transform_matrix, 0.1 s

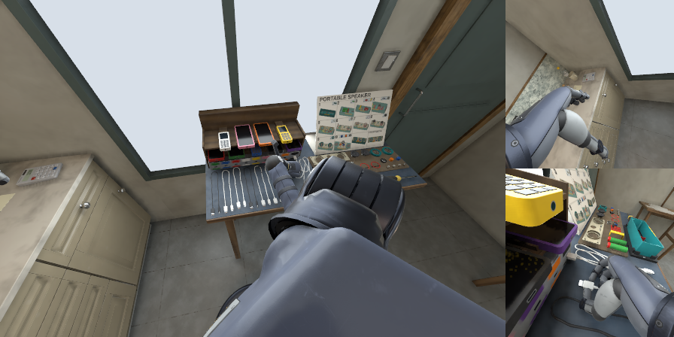R 298 -635 -4, 26 -34 -90, -74 -68 4, 8, tips 20 31 106, 18 62 108, 6 45 64, -10 43 56, -22 41 51. L 608 60 454, 0 0 -100, -100 0 0, 96, tips 15 12 123, 21 -106 124, 4 -106 125, -13 -107 122, -28 -104 102. Base. Head -53 50. Camera 97 -61 691, 39 -51 -76, -79 -61 0
right matrix: 0.625 -0.735 0.262 0.298 -0.655 -0.677 -0.336 -0.635 0.424 0.038 -0.905 -0.004; gripper: 0.008; thumb: 0.020 0.031 0.106; index: 0.018 0.062 0.108; middle: 0.006 0.045 0.064; ring: -0.010 0.043 0.056; little: -0.022 0.041 0.051
left matrix: 0.000 -1.000 -0.001 0.608 -1.000 0.000 0.000 0.060 0.000 0.001 -1.000 0.454; gripper: 0.096; thumb: 0.015 0.012 0.123; index: 0.021 -0.106 0.124; middle: 0.004 -0.106 0.125; ring: -0.013 -0.107 0.122; little: -0.028 -0.104 0.102
base: 0.000 0.000 0.000
head: -0.917 0.868

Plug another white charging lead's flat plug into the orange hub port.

right matrix: 0.619 -0.742 0.256 0.297 -0.662 -0.669 -0.337 -0.635 0.421 0.039 -0.906 -0.008; gripper: 0.007; thumb: 0.019 0.031 0.107; middle: 0.006 0.044 0.066; ring: -0.010 0.042 0.057; little: -0.022 0.041 0.052
